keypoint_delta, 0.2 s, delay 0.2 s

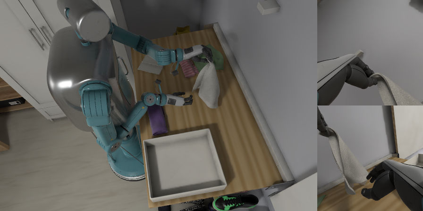R 51 963 674, 57 53 63, 77 -6 -64, 29, tips 15 25 124, 21 69 125, 4 69 125. L 165 773 748, 76 64 5, -63 76 -11, 0, tips 16 -37 125, 23 -51 126, 5 -48 125. Base. Camera 1915, -9 84 54, 99 11 0

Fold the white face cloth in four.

R500500500t500499500i500500500m500501500 L500500500t501472488i496518492m500507496 B500500500
